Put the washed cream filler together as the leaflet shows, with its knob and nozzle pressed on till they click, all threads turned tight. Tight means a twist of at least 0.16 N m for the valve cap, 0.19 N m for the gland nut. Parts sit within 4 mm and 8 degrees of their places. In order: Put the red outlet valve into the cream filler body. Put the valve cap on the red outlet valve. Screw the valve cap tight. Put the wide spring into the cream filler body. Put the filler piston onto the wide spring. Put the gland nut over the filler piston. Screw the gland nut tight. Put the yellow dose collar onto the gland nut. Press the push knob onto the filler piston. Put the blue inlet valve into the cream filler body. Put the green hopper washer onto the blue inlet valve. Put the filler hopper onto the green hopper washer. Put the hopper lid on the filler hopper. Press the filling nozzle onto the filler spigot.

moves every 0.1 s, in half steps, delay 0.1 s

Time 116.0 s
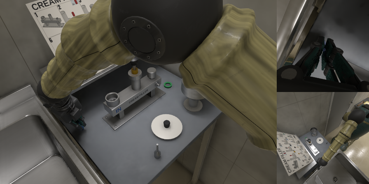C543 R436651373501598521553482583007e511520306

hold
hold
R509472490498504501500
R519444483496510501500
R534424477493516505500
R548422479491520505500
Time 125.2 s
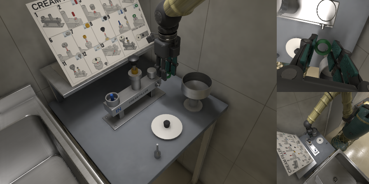C543 R522620407500600500581500559036e576489331

R412466438500508500500
R406476444500508500500
R404486449498508501500
R399496453498508501500
R399504459500508500500
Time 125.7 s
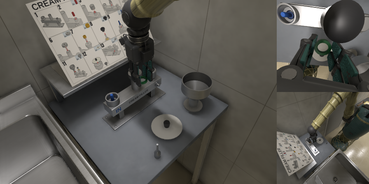C543 R498613392500600500585500552036e562487317

R399518466500508500500
R402530475501506502500
R421540492499506503500
R446542502499506503500
R472528506
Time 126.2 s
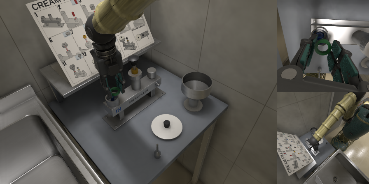C543 R473620386501600499588500547036e543495314

hold
hold
hold
R501506502
R498514501
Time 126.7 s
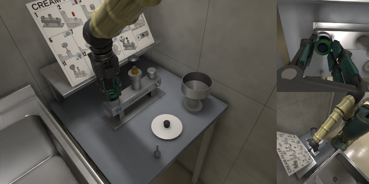C543 R471623386500600500589500546036e540497315

R500518500
R500516500
R500508500
hold
hold
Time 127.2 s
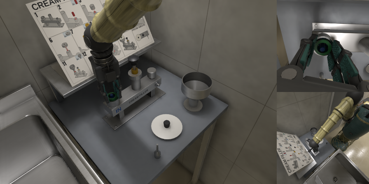C543 R471626387500600499589500546036e539499317

R500500500500500500517
hold
hold
hold
R503496497
R517476494
